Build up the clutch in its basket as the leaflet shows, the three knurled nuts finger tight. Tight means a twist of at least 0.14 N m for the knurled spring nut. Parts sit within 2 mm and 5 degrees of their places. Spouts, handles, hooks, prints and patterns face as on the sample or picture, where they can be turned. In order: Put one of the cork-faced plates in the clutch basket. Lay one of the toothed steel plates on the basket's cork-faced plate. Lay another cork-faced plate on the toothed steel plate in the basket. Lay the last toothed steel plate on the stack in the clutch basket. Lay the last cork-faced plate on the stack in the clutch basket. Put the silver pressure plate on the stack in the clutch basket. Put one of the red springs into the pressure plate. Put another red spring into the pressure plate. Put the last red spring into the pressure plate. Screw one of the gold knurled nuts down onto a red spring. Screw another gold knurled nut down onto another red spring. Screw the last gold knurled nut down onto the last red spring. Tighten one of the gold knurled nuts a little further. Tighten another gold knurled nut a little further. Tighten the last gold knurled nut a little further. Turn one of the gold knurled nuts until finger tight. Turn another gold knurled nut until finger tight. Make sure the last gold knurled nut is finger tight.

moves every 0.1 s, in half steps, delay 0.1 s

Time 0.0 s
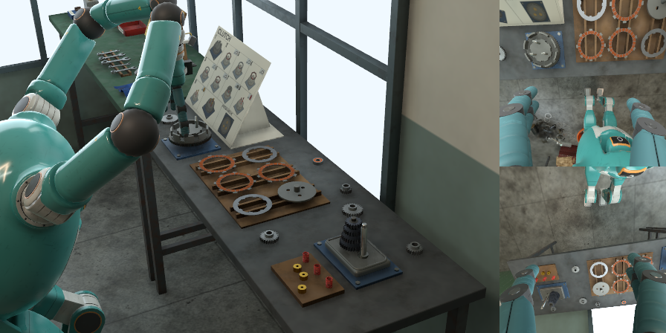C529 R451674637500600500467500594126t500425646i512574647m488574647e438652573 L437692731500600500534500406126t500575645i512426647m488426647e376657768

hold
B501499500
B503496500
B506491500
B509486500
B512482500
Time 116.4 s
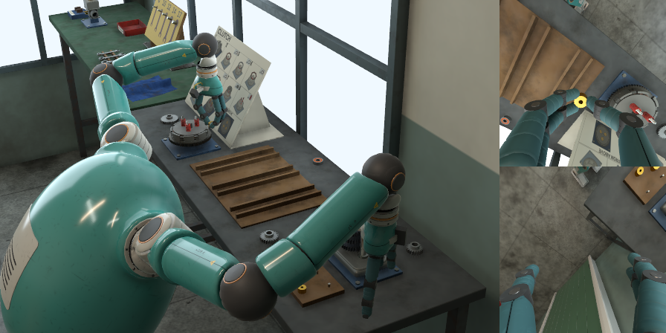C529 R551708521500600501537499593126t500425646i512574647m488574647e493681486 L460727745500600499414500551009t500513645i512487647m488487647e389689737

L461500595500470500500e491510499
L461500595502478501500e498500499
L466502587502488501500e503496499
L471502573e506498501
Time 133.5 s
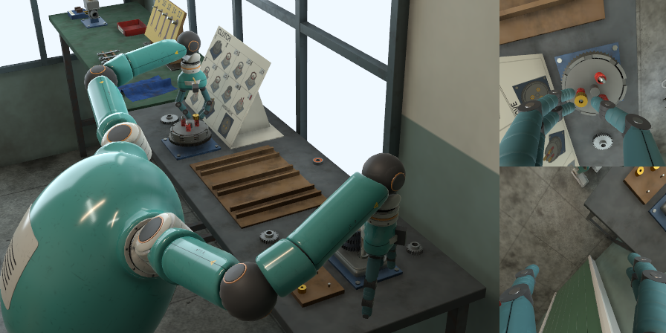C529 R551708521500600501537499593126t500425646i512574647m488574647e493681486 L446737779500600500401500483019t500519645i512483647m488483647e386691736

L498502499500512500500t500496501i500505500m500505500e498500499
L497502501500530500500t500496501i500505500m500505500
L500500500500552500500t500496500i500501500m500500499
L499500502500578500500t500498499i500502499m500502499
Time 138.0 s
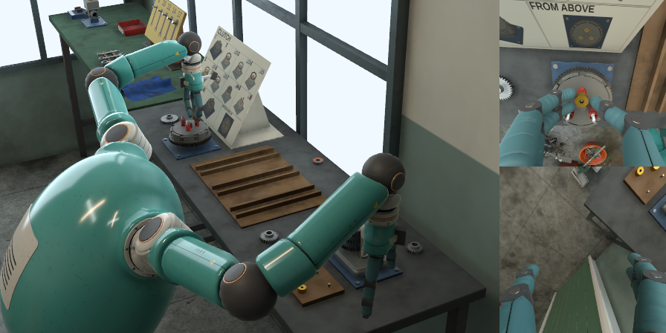C529 R551708521500600501537499593126t500425646i512574647m488574647e493681486 L447738778500600500560500420022t500520646i512481647m488481647e386692737

L502500501500390500500
L500500500500390500500e502500501
L500500500500388500500
L499500502500388500500
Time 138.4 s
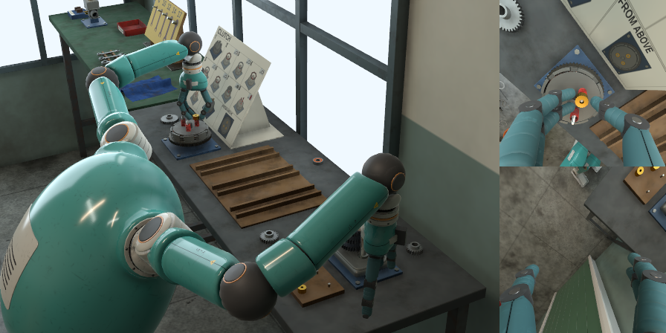C529 R551708521500600501537499593126t500425646i512574647m488574647e493681486 L447738778500600500598500479022t500520646i512481647m488481647e387692737

L499500502500390500500e502500501
L500500500500390500500
L499500502498390499500
L499500502500390500500e502502501
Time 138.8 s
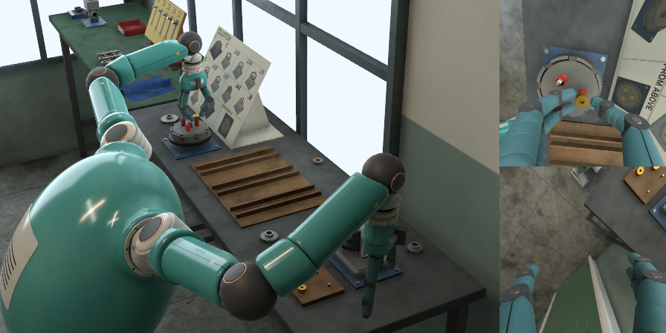C529 R551708521500600501537499593126t500425646i512574647m488574647e493681486 L447738779500600500574500567022t500520646i512481647m488481647e387691736

L499500502500388500500
L500500500500388500500
L498500499500390500500
L498500499500390500500e497500498
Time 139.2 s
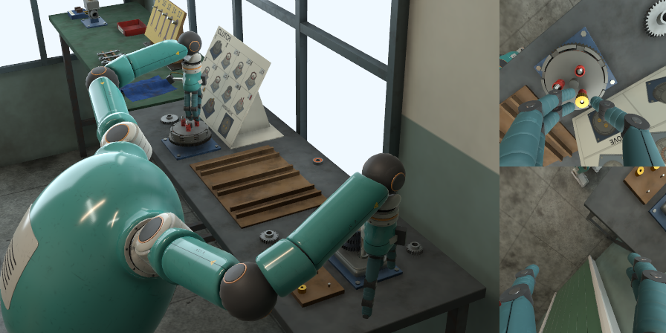C529 R551708521500600501537499593126t500425646i512574647m488574647e493681486 L447738779500600500500500600022t500520646i512481647m488481647e387691736

L498500499500390500500
L500500500500390500500e498502499
L500500500500388500500
L498500499498388499500
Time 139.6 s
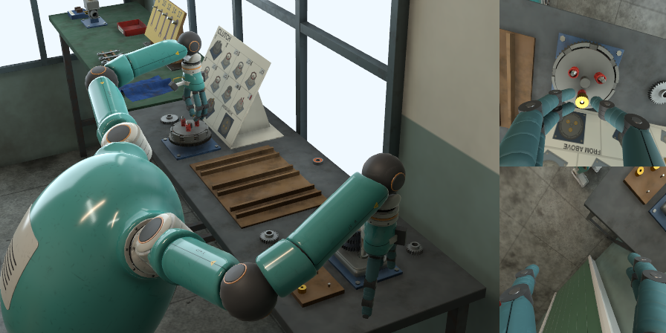C529 R551708521500600501537499593126t500425646i512574647m488574647e493681486 L447738779500600500426500567022t500520646i512481647m488481647e386691736

L498500499498392499500e499504502
L500500500500402500500
L501500498500416500500
L499502497500450500500
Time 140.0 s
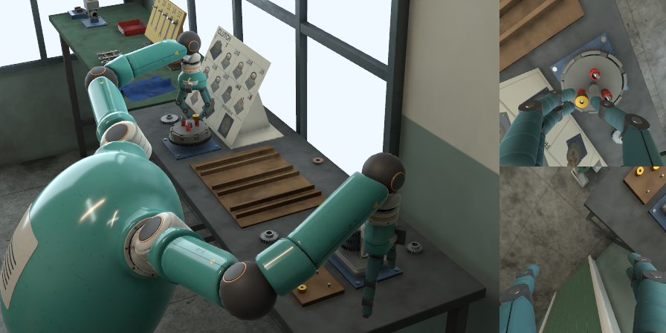C529 R551708522500600501537499593126t500425646i512574647m488574647e493681486 L446738779500600500400500497022t500520646i512481647m488481647e386691736

L500500500
L499500502500498500500
hold
hold
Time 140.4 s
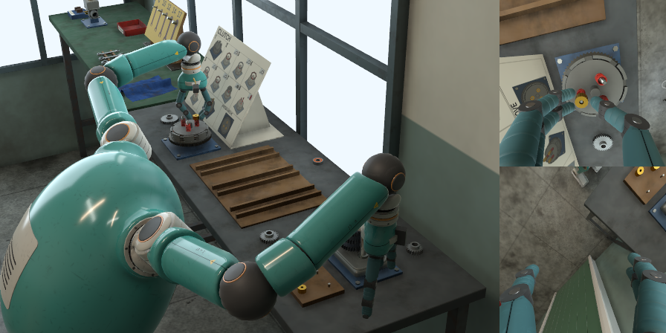C529 R551708521500600501537499593126t500425646i512574647m488574647e493681486 L446738779500600500402500482022t500520646i512481647m488481647e386691736

hold
L500500500500502500500t500495500i500505500m500506500
L500502500500504500500
L498502499500506500500t500495500i500505500m500506500
L498502499500512500500t500495500i500505500m500506500
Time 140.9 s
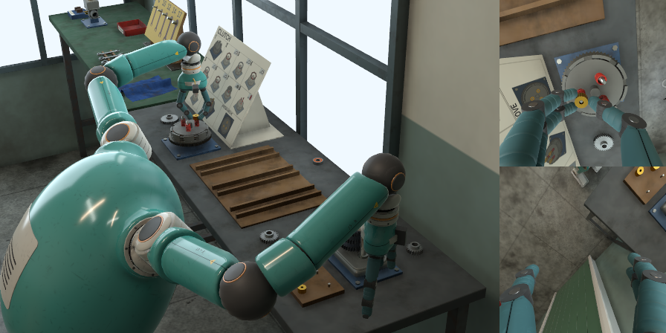C529 R551708521500600501537499593126t500425646i512574647m488574647e493681486 L446738778500600500401500485013t500516646i512485647m488486647e386691736

L499500502500530500500t500495500i500505500m500501499
L499500502500552500500t500499500i500501500m500503499
L499502502500580500500t500494497i500505498m500507497e502506501
L501502503500600500500t500489495i500509496m500511496
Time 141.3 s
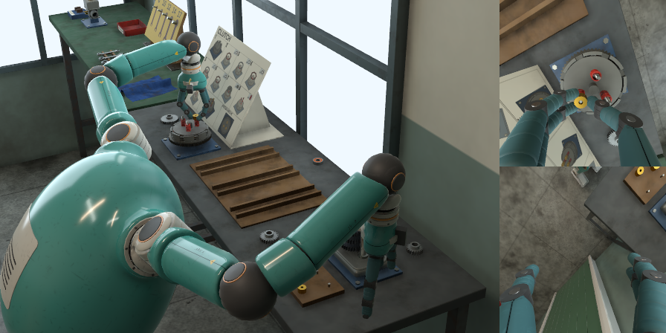C529 R551708521500600501537499593126t500425646i512574647m488574647e493681486 L446738779500600500401500514011t500514646i512486647m488486647e386691736

L501500503500608500500
L502500501502610501500
L502500501502610501500m500509497e502502501
L502500501500610500500
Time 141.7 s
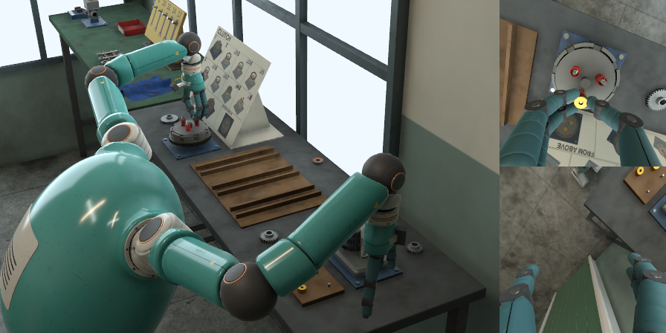C529 R551708521500600501537499593126t500425646i512574647m488574647e493681486 L446738779500600500442500582009t500513645i512488647m488487647e386691736

L502500501500612500500i500507497
L503500499500612500500e502502501
L503500499500610500500
L503500499500610500500t500489495i500508497
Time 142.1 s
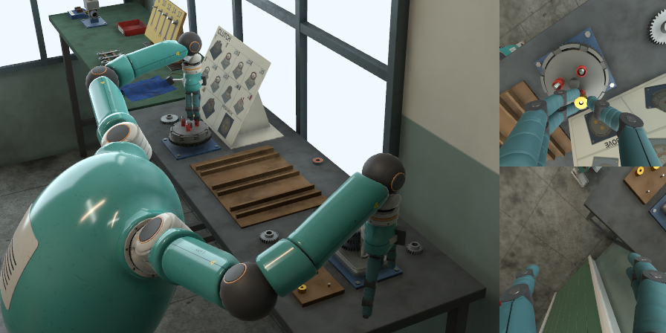C529 R551708521500600501537499593126t500425646i512574647m488574647e493681486 L447738779500600500522500598009t500513646i512488646m488488647e387691736

L504500498500610500500t500490495i500507497e502504501
L504500498500610500500
L502500497500610500500t500488495i500508497
L502500497502612501500t500487494i500510496m500511496e498502499
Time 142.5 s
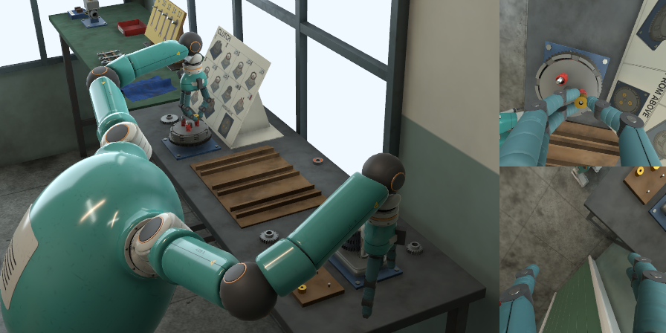C529 R551708522500600501537499593126t500425646i512574647m488574647e493681486 L447738779500600500591500541009t500513645i512488646m488488647e387691737

L500500496500612500500t500486494
L500498496500610500500i500511496
L499500497500610500500e497506501
L499500497500610500500
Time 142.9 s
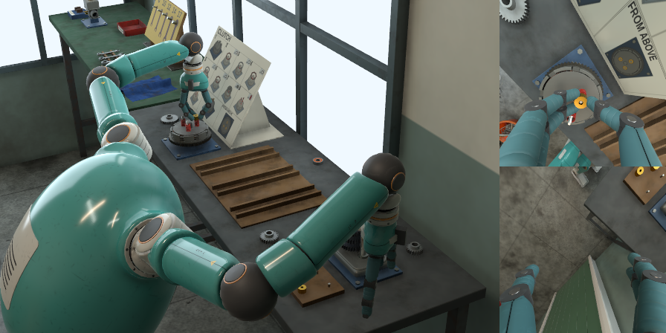C529 R551708522500600501537499593126t500425646i512574647m488574647e493682486 L448738779500600500595500469008t500513645i512488646m488488647e387691737

L498500496500610500500
L498498496500610500500t500488495i500509496m500510496
L497500498498610499500t500490496i500508497m500509497e497508501
L497500498498610499500t500488495i500509496m500510496
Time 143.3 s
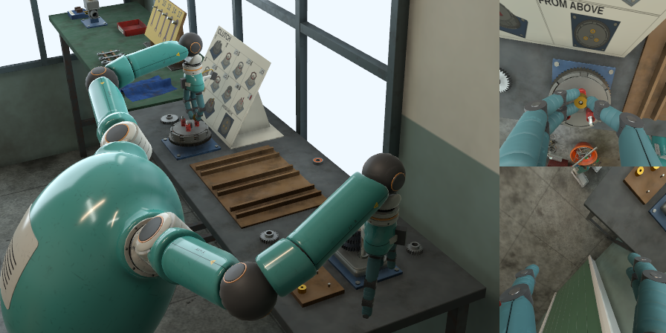C529 R551708522500600501537499593126t500425646i512574647m488574647e493681486 L447738778500600500542500409008t500513645i512488646m488488647e386692736

L497498498500610500500t500487494i500510496m500511496
L497500498500610500500t500486493i500511495m500512495
L497500501500600500500t500486494e498504499
L497498501500582500500
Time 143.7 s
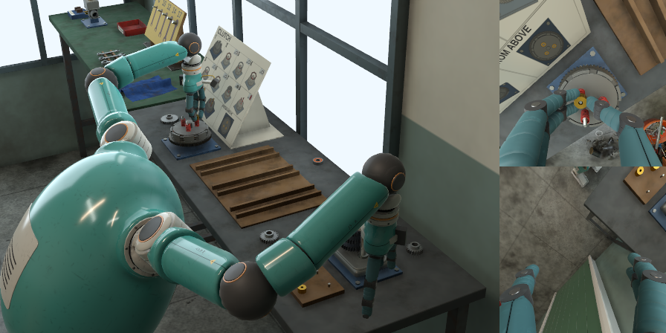C529 R551708521500600501537499593126t500425646i512574647m488574647e493681486 L447738778500600500462500408008t500513645i512488646m488488647e386692736

L498498499500548500500t500489495i500509496m500510496
L500500500500518500500t500490496i500508497m500509497
Lt500491496i500507497m500508497
hold
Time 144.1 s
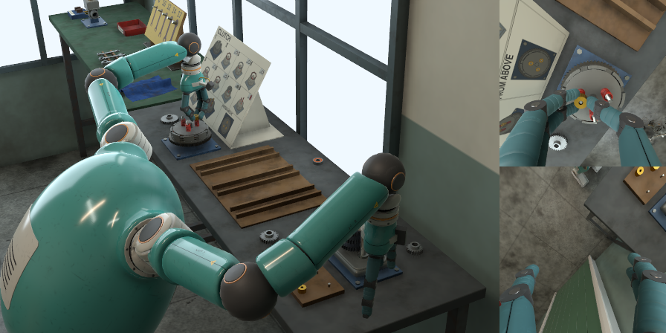C529 R551708521500600501537499593126t500425646i512574647m488574647e493681486 L447738778500600500436500423009t500513645i512487646m488487647e386693736

Lt500493497i500506498m500506497
L500498500500496500500t500497499i500502499m500502499
L500498500500492500500t500501500i500499500m500499500
L502498501500472500500t500502500i500498500m500498500
L502498501500446500500t500503500i500497500m500497500
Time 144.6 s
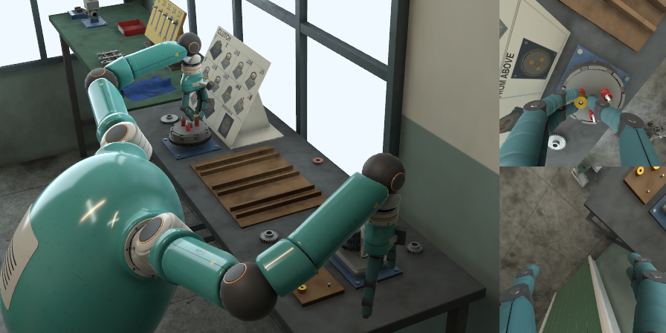C529 R551708521500600501537499593126t500425646i512574647m488574647e493681486 L447738778500600500438500422011t500514645i512487646m488486647e386692736

L500498500500418500500t500504500i500496500m500496500e502502501
L500500500500400500500t500505500i500495500m500495500
L502500501500392500500t500503500m500497500
L503500499500390500500i500498500e502502501
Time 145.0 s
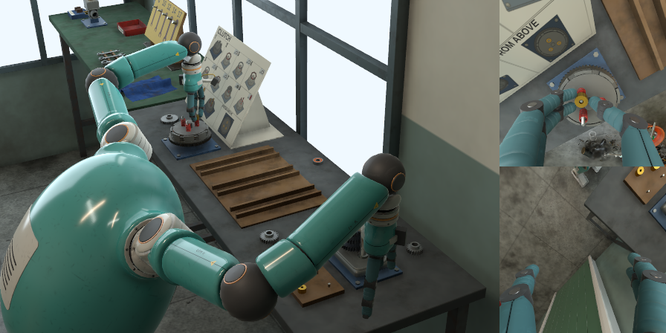C529 R551708521500600501537499593126t500425646i512574647m488574647e493682486 L447738778500600500490500401019t500519646i512483646m488482647e386692736

L503500499500390500500
L502500501500392500500
L499500502500392500500
L500500500501390498500e499506502
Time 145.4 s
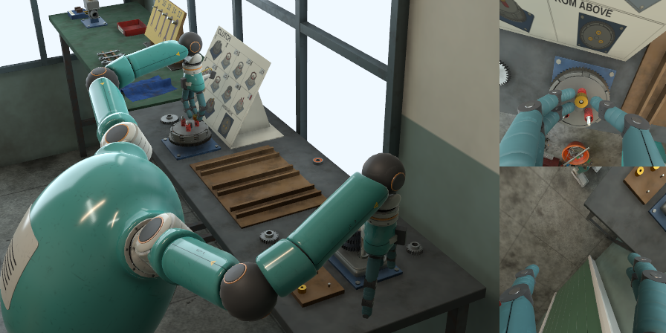C529 R551708521500600501537499593126t500425646i512574647m488574647e493681486 L447738778500600500566500425022t500520646i512481646m488481647e387692737

L502500501500390500500
L502500501500392500500
L499500502500390500500
L499500502500390500500e500502500
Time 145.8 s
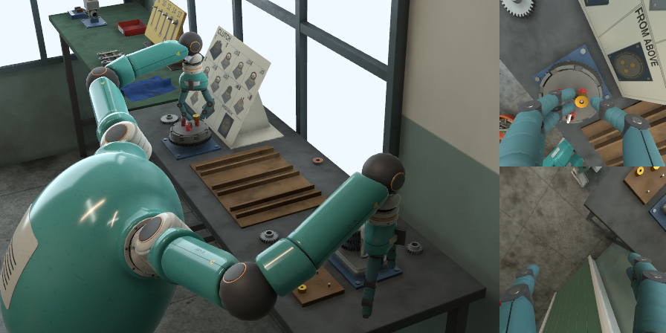C529 R551708521500600501537499593126t500425646i512574647m488574647e493681486 L447738779500600500600500497022t500520646i512481646m488481647e387692737

L499500502500392500500
L500500500500392500500
L500500500500390500500
L499500502500390500500e500502500
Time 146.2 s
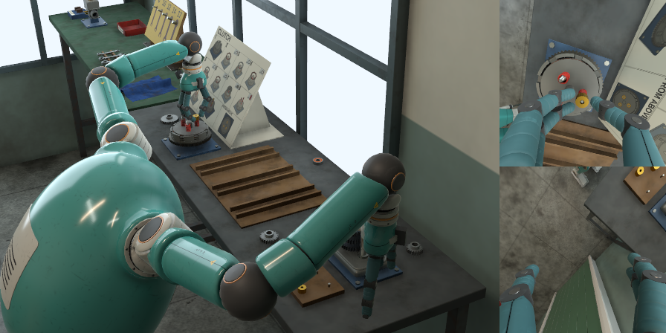C529 R551708521500600501537499593126t500425646i512574647m488574647e493681486 L447738779500600500570500572022t500520646i512481646m488481647e387691736

L499500502500390500500
L497500501500392500500
L498500499500402500500e497500498
L500500500500418500500
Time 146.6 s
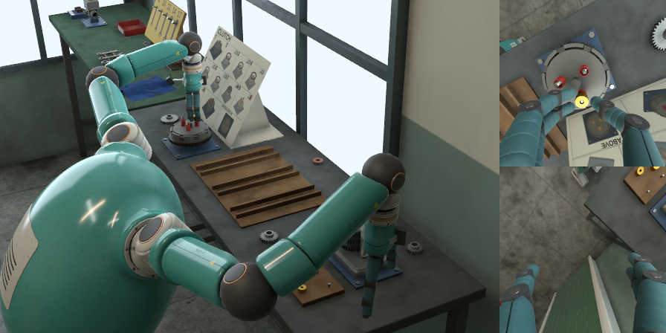C529 R551708521500600501537499593126t500425646i512574647m488574647e493681486 L447738779500600500486500599022t500520646i512481646m488481647e386691736

L500500500500452500500
hold
L500500500500498500500
hold
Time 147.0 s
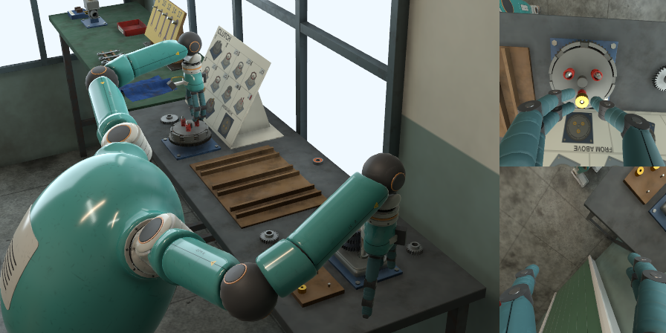C529 R551708521500600501537499593126t500425646i512574647m488574647e493682486 L447738779500600500457500590022t500520646i512481646m488481647e386691736

Lt500496500i500504500m500505500
L500502500500502500500t500495500m500506500
L499504502500504500500t500495500i500505500m500506500
L498504503500506500500t500495500i500505500m500506499
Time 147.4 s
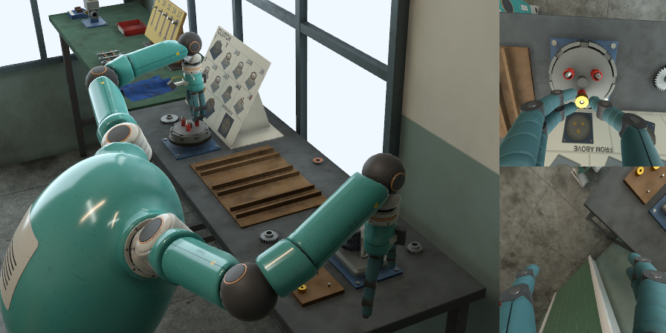C529 R551708521500600501537499593126t500425646i512574647m488574647e493682486 L447738779500600500458500591015t500517646i512484646m488485647e387691736

L499502502500512500500t500501500i500505500m500503500
L499502502500530500500t500496498i500503499m500505498
L501502503500552500500t500487494i500509496m500512495
L501502503500578500500t500478489i500515493m500517492e502508504
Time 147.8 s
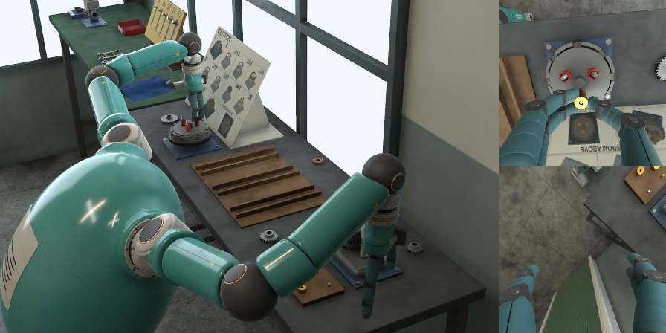C529 R551708521500600501537499593126t500425646i512574647m488574647e493682486 L447739779500600500474500597011t500514645i512487647m488487647e387691736

L502500501500598500500t500478489i500517492m500519492
L502500501500606500500i500517492
L501500498500610500500m500519491
L501500498500610500500e500504500
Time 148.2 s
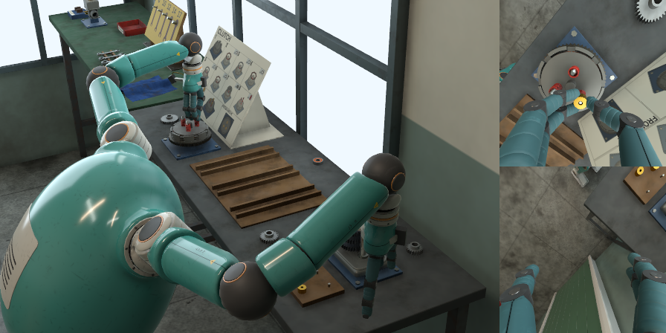C529 R551709521500600501537499593126t500425646i512574647m488574647e493681486 L447739779500600500545500589007t500512644i512488646m488488646e387691737

L501500498500608500500
L499500497500608500500
L499500497501610498500
L498500499501610498500e497506501
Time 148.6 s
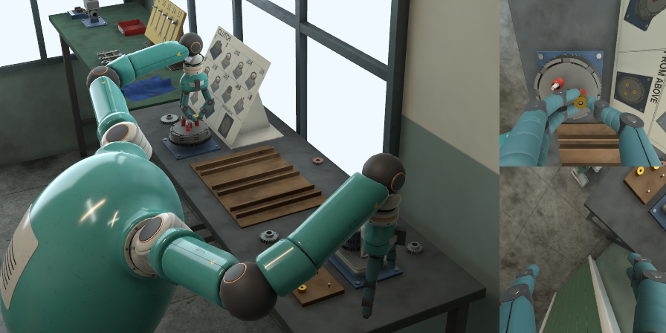C529 R551708521500600501537499593126t500425646i512574647m488574647e493681486 L448739779500600499596500528007t500512644i512488646m488489646e387691737

L498500499502608501500
L498500499502608501500
L498500499500610500500e498502499
L498500499500610500500
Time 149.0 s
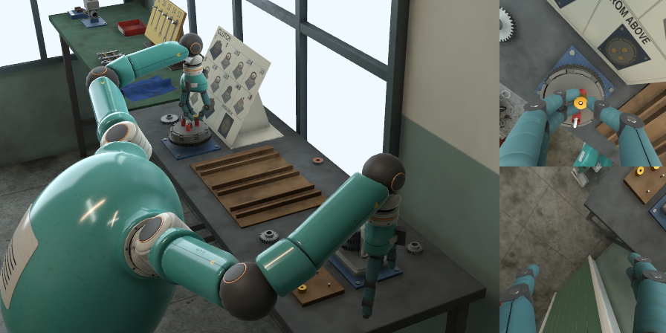C529 R551709521500600501537499593126t500425646i512574647m488574647e493681486 L447739778500600500580500440007t500512644i512488646m488489646e387692737

L497500501500610500500m500517492
L497500501500610500500e496508500
L497500501500608500500
L497500501500598500500
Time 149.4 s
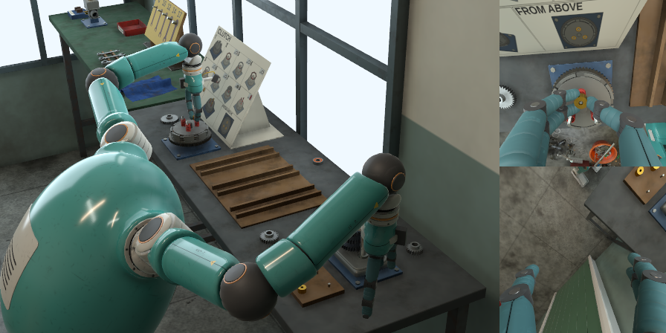C529 R551708521500600501537499593126t500425646i512574647m488574647e493681486 L447739778500600500521500402007t500512644i512487646m488489646e386692737

L497500501500588500500
L497500501500576500500
L499500502500568500500e498504499
L499500502500558500500
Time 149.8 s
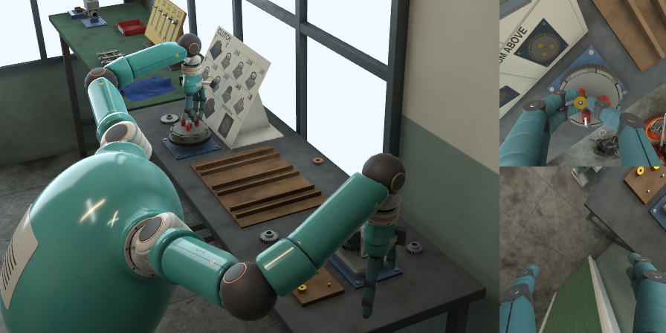C529 R551708521500600501537499593126t500425646i512574647m488574647e493681486 L446739778500600500460500408007t500512644i512487646m488490646e386692736

L499500502500548500500i500519491m500515493
L500500500500528500500
L503500499498510499500i500521491m500512495
hold
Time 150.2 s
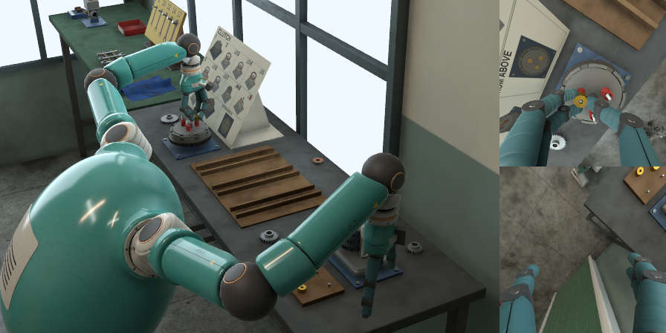C529 R551708522500600501537499593126t500425646i512574647m488574647e493681486 L446739779500600500436500423006t500512644i512485646m488493645e385693736

hold
L504496498t500484492i500517493m500508496
L502490497t500494498i500506498m500503499
L505476491t500501500i500499500m500499500
L509462480t500502500i500498500m500498500
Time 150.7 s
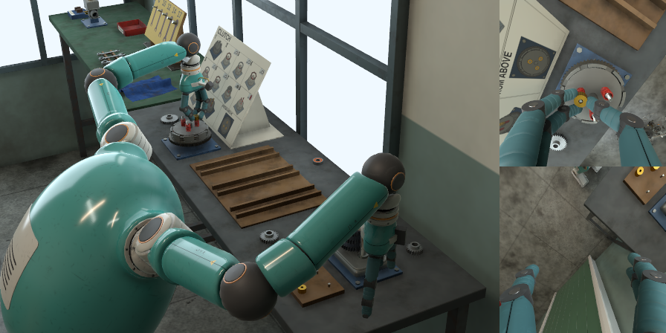C529 R551708522500600501537499593126t500425646i512574647m488574647e493681486 L446738779500600500436500423008t500513645i512484647m488492646e386692736

L524460451t500503499i500498499m500498499
L538468423t500505500i500496500m500500498
L561472392t500507500i500496500m500500496
L485504517503496506500t500501501i500502500m500505497e500500500 B500500500
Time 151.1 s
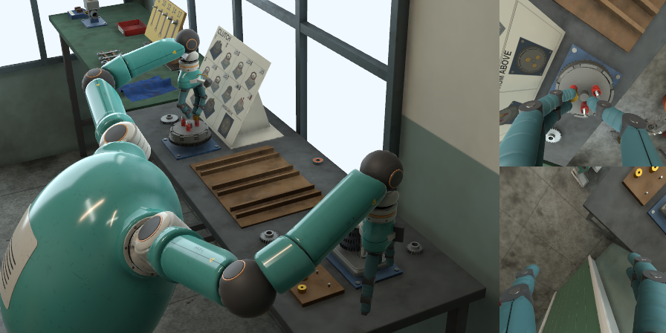C529 R551708523500600500537499593126t500425646i512574647m488574647e493681486 L450732769500600500437500422017t500517644i512481646m488483647e386692736

L451520573t500500501i500503500m500499500
Lm500500501
hold
hold
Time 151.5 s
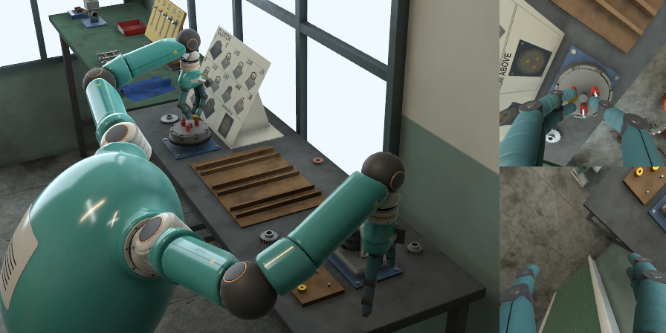C529 R551708523500600501537499593126t500425646i512574647m488574647e493681487 L445734775497600500439498421018t500518645i512483646m488483646e385692736

L504492493t500505500i500495500m500495500
L505486487
L514486464i500496500m500496500
L526490439
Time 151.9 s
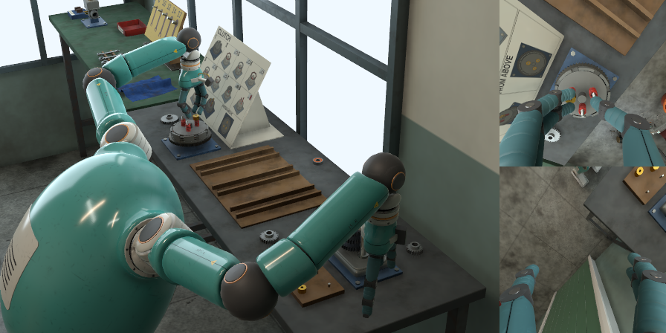C529 R551708522500600501537499593126t500425646i512574647m488574647e493681487 L445732773497600501439499421024t500521645i512480646m488480646e385692736

L536494419
L540498408
L543502402500496500500
L545502399501490498500
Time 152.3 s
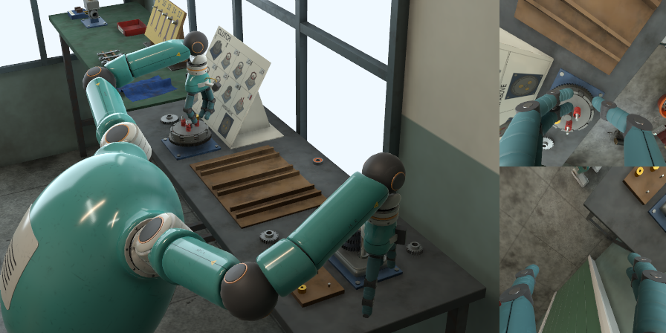C529 R551708522500600501537499593126t500425646i512574647m488574647e494681487 L453731756497600501439499421027t500523645i512479646m488479646e385691736

L545500399498480499500
L545500399498470499500
L544502401498460499500
L542500400499452497500
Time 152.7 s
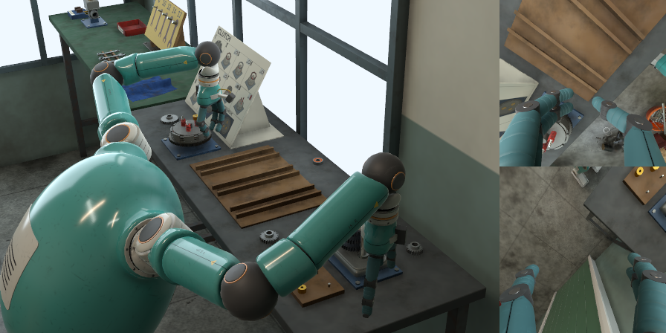C529 R551708522500600501537499593126t500425646i512574647m488574647e494681487 L463731734497600501451500413027t500523645i512479646m488479646e391688737

L543500398499450497500
L545502399498450499500
L544502401498448499500
L544500401499448497500e580468493
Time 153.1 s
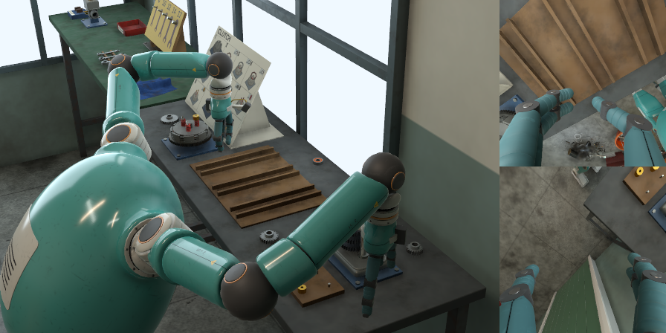C529 R551708522500600501537499593126t500425646i512574647m488574647e493681487 L474731709497600500490500401027t500523645i512479646m488479646e410682739

L545500399499448497500e587462486
L545498399499448497500e591462479
L543502398498448499500e595466472
L543502398498448499500e597466461
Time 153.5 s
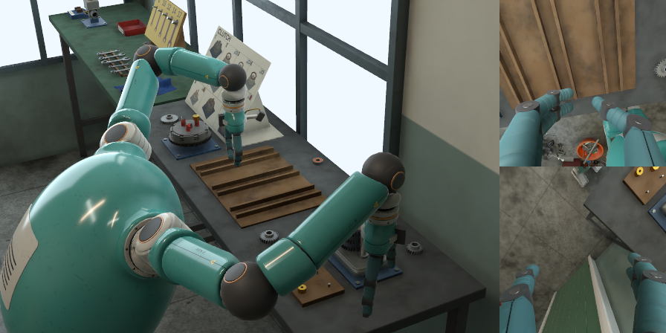C529 R551708522500600501537499593126t500425646i512574647m488574647e493681487 L483731687499600500528501404027t500523645i512478646m488479646e430674734

L545500399499450497500e594466453
L544500401499450497500e590468444
L542500400498448499500e588470436
L542500400498448499500e583472428
